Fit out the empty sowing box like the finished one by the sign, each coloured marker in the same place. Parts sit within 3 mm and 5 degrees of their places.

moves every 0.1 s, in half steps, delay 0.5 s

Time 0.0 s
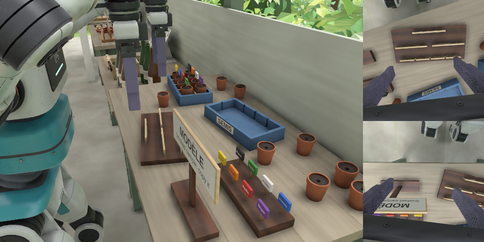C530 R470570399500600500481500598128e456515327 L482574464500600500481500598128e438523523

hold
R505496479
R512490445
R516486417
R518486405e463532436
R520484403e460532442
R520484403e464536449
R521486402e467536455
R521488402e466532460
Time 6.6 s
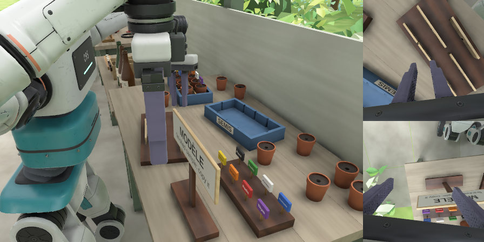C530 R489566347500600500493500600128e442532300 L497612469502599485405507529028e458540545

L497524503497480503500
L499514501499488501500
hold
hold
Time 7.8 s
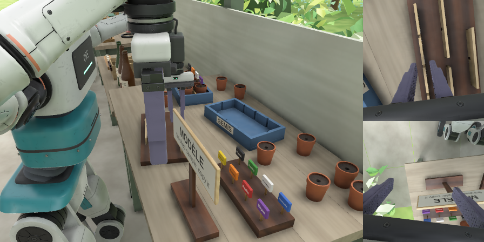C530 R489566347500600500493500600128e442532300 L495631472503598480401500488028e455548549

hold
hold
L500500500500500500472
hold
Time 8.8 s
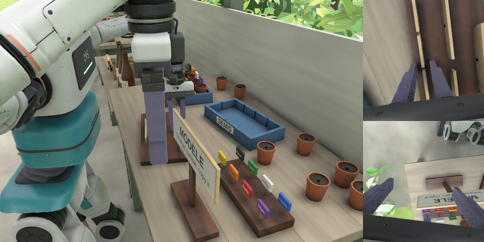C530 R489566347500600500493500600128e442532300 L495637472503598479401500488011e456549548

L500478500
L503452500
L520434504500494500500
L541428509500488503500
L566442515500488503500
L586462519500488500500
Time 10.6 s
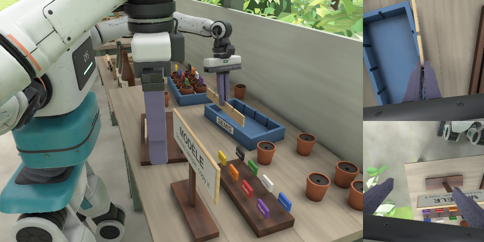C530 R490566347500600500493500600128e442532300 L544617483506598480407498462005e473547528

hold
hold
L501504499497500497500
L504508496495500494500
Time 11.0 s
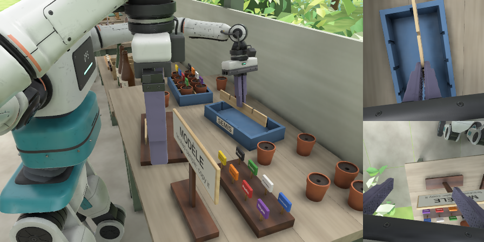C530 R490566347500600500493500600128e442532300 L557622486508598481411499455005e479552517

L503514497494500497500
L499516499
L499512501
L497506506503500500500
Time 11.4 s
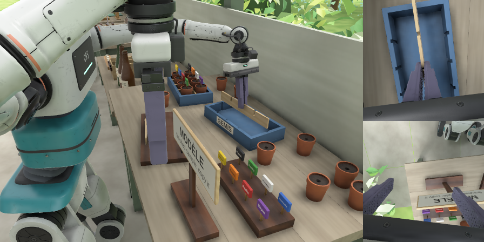C530 R489566347500600500493500600128e442532300 L558622486509598481411500455005e479552518

L498504504504500502500
L500506500506500503500
L500508497
L500508497
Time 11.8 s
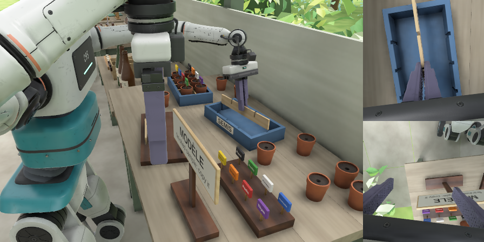C530 R490566347500600500493500600128e442532300 L558625486511597478411500455005e478554519

L500512500
L500516500
L501510499
hold
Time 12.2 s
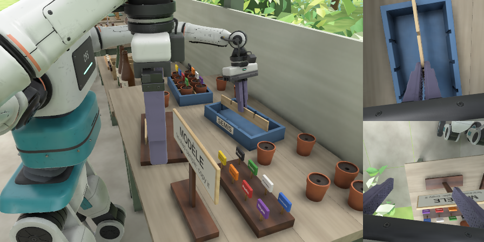C530 R490566347500600500493500600128e442532300 L558627486510598481411500455005e479554517

hold
L500514500
L500530500
L500530500
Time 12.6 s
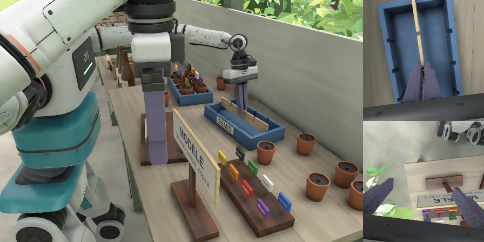C530 R490566347500600500493500600128e442532300 L558629486510598481411500455005e479555517

L500518500
L500508500
hold
hold
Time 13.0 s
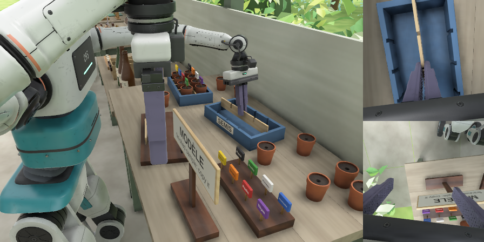C530 R489566347500600500493500600128e442532300 L558632486510598481411500455005e479557517

L500500500500500500515
hold
hold
hold
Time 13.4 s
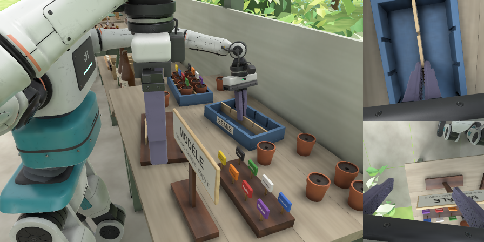C530 R489566347500600500493500600128e442532300 L558635486510598481411500455005e479558517

hold
hold
L500486500
L500458500
L491444484503502500508
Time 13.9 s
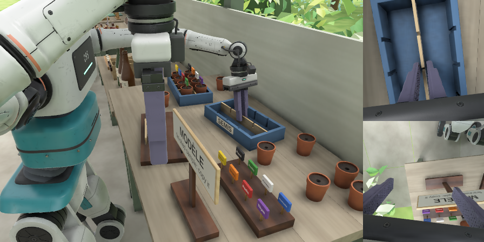C530 R489566347500600500493500600128e442532300 L558635486510598482411500455020e479558517

L471452456504506502500e493458510
L453470434504510502500e493458510
L447486424506512500500e497470503
L442496420507510502500
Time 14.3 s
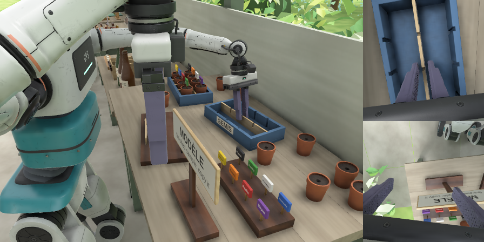C530 R490566347500600500493500600128e442532300 L558631486510598481411500455020e479556517

L438496421506510503500
L432498426506512503500
L426498432506512503500
L422498439506510503500
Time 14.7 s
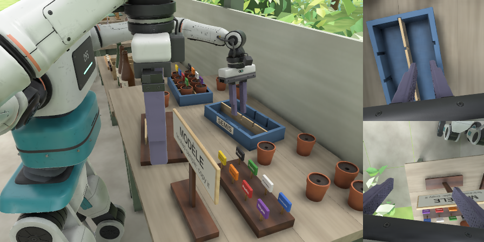C530 R489566347500600500493500600128e442532300 L549624473509598485408502461028e478548519

L416498447506510503500
L410498458506512503500
L405498471506512503500
L403498480506510503500e493476504
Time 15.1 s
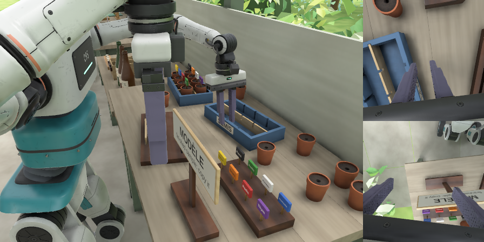C530 R489566347500600500493500600128e442532300 L534623457506599489405503469028e478544517

L401500490505510506500e491476505
L400500497505510506500e491480505
L398500499505510506500e493482504
L412508499504510504500
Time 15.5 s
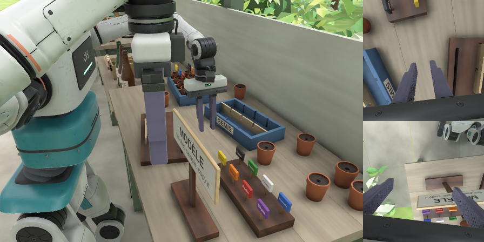C530 R489566347500600500493500600128e442532300 L515622447505600494403503477028e477539516

L436518499504508504500
L463518498503506503500
L486508499
L497502500
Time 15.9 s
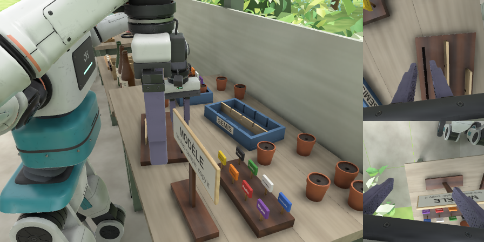C530 R489566347500600500493500600128e442532300 L492623445502600498401501484028e475534517

hold
L500500500
L500512500
L500536500
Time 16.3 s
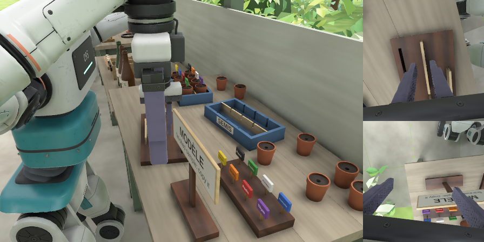C530 R490566347500600500493500600128e442532300 L483625445501600500401501489028e476534516

L500550500
L500546500
L500532500
L500516500
L500506500
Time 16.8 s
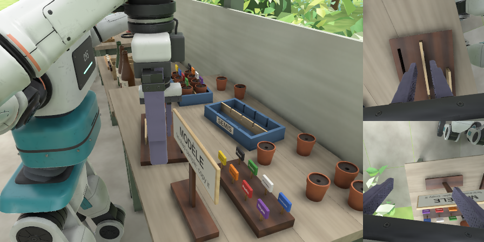C530 R489566347500600500493500600128e442532300 L483628445500600500401500489028e477536516

L500502500
hold
L500500500500498500472
hold
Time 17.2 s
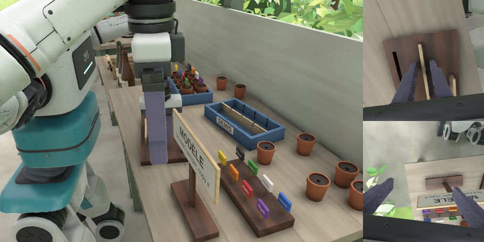C530 R489566347500600500493500600128e442532300 L483636445500600500401500489028e478540514

L500500500
hold
hold
hold
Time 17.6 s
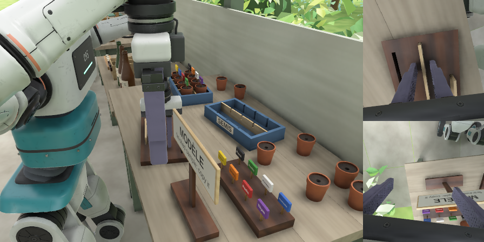C530 R489566347500600500493500600128e442532300 L483637445500600500401500488028e478540515

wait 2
L500478500
L501452501500504500500
L517436509500516500500
L533432518501528501500
L554444529501534501500e483480523
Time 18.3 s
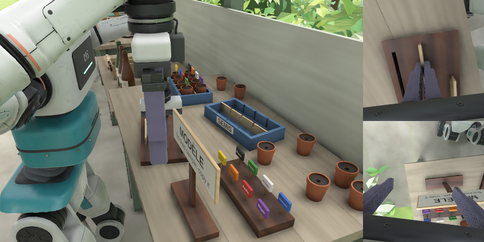C530 R489566347500600500493500600128e442532300 L483637445500600500401500488005e478540515

L569460537500536500500
L577474543500538500500
L580486546501538499500
L582492544501536499500
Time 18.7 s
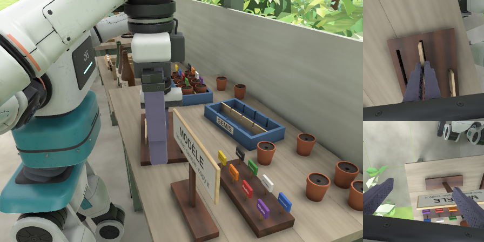C530 R489566347500600500493500600128e442532300 L485626447500600500400500497005e475535519

L582496544501536499500
L583500546501538499500
L583500546500538497500
L582500544500536497500
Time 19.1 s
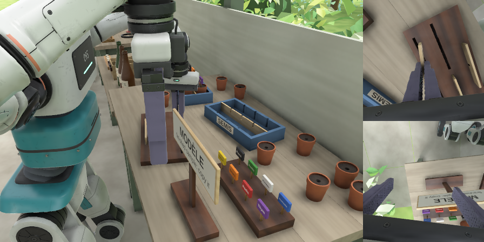C530 R489566347500600500493500600128e442532300 L501618455499600499403500525005e473536524

L582500544501536499500
L582500544501538499500
L582502544501538499500
L582506544500536497500
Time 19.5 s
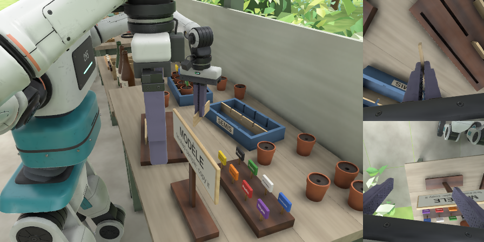C530 R489566347500600500493500600128e442532300 L519617465499600500414499551005e474540524

L579512542500536497500
L561522531503530497500
L539528519503522497500
L519520509500512497500
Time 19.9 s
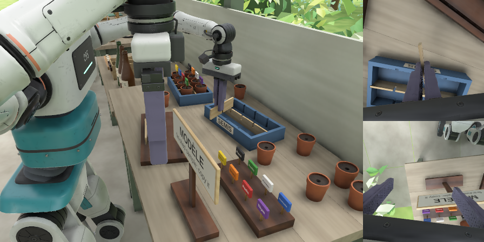C530 R490566347500600500493500600128e442532300 L537617476499600500432500573005e478545518

L507508502500504497500
hold
hold
L501506501505500493500
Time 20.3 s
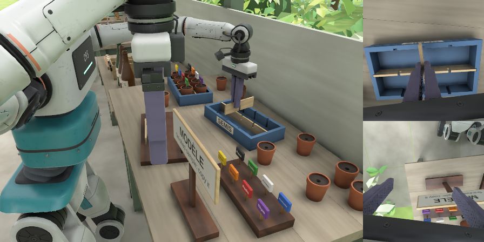C530 R490566347500600500493500600128e442532300 L552621484499600500451500587005e482551508

L501514501506500489500
L500516500503500492500
L499516499
L496512498
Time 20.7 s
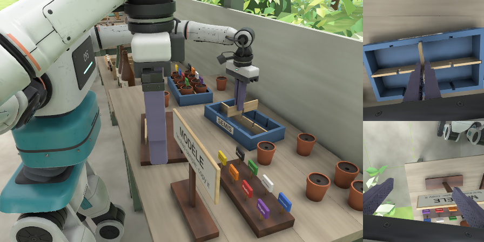C530 R489566347500600500493500600128e442532300 L553623484500600500454500589005e482551508

L496504498497500503500
L499502499495500507500
L500506500495500510500
L503508500498500507500
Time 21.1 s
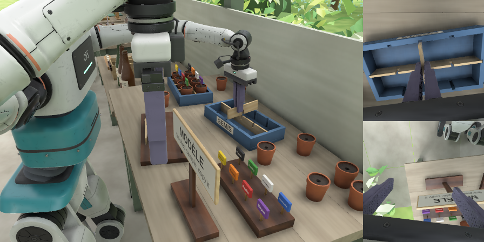C530 R489566347500600500493500600128e442532300 L554625485506600503454500589005e481551512

L503508500
L500510500
L500514500500500500500
L501510501
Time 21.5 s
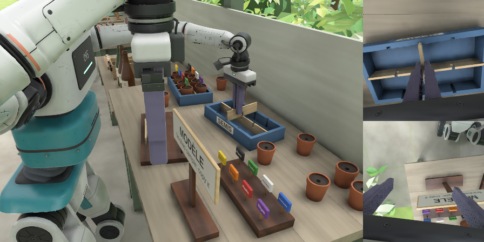C530 R489566347500600500493500600128e442532300 L553627484503600501454501589005e481553510

hold
hold
L500502500
L501506499
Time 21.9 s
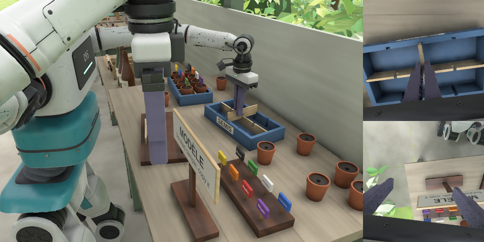C530 R489566347500600500493500600128e442532300 L553629484500600500454500589005e482555508

L500508500
L500508500
L500512500
L500518500
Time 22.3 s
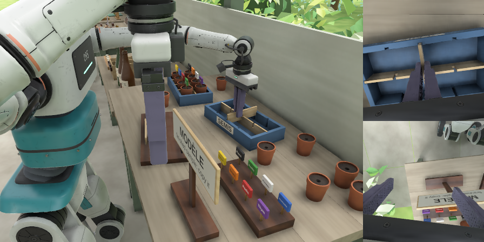C530 R489566347500600500493500600128e442532300 L553630485500600500454500589005e482555508

L500520500
L500518500
L500510500
hold
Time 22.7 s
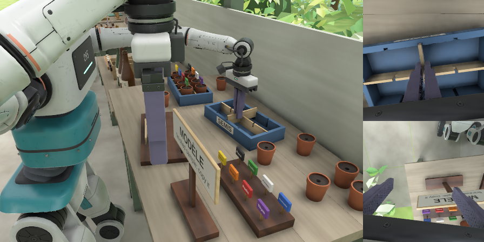C530 R489566347500600500493500600128e442532300 L553632484500600500454500589005e482556508

hold
L500502500500500500515
hold
hold
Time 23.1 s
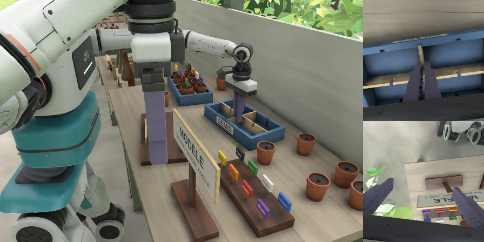C530 R489566347500600500493500600128e442532300 L553635485500600500454500589005e482558507

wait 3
L501484501
L501456499
L483444494500492500508e493456522
L452454490503478500500e482448552
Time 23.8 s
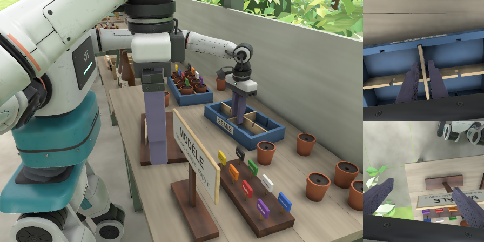C530 R489566347500600500493500600128e442532300 L553636484500600500454500589020e482558507

L426470487506468500500e476460566
L412484481507466502500e472466558
L406494478506464500500
L403498478506462500500
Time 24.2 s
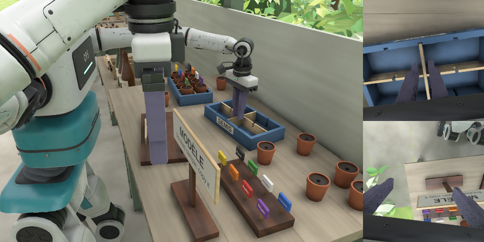C530 R490566347500600500493500600128e442532300 L552628484500600500452500588020e482553510

L403498478504462502500
L403498478506464500500
L405498479506464500500
L405498479506462500500
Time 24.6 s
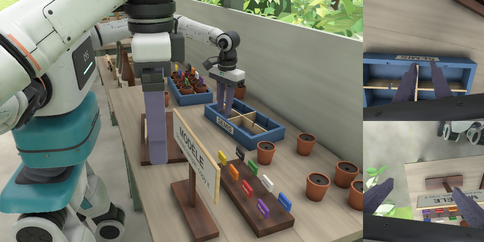C530 R489566347500600500493500600128e442532300 L534624480501600505431497573028e475544523

L405498479507462499500
L403498478507464499500e496476496
L405498476507464499500e499474490
L405498476506462497500e502478485
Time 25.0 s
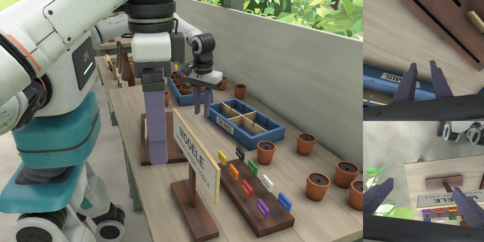C530 R489566347500600500493500600128e442532300 L512623475500600510414495551028e471540529

L403498478506464497500e505480479
L405500479507464496500e508480471
L414506481507466496500e513486467
L437516485504472496500e514496468
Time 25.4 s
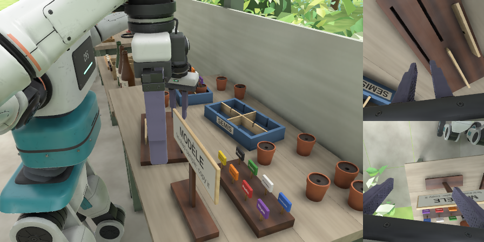C530 R489566347500600500493500600128e442532300 L491622470499599515403496524028e470535529

L461518490501482499500e512502475
L483510496
hold
hold
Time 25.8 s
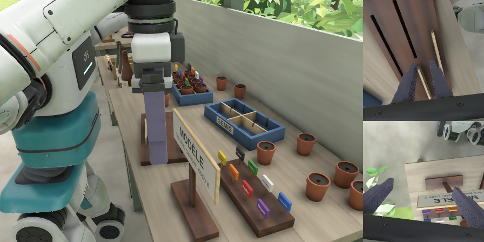C530 R489566347500600500493500600128e442532300 L470623465499598520400499497028e472530522

hold
L499526501
L498548504
L500550503
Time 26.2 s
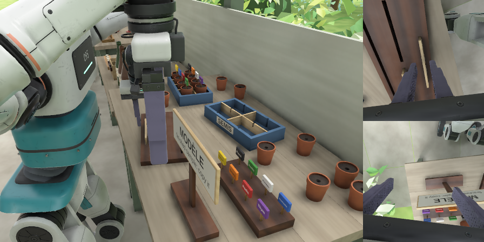C530 R490566347500600500493500600128e442532300 L465625464498598521401500489028e473530519

L500540500
L500524500
L501510499
hold
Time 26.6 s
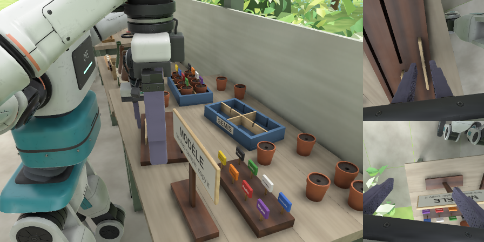C530 R489566347500600500493500600128e442532300 L465631464497598521401500489028e475534519

hold
L500500500500498500472
hold
hold
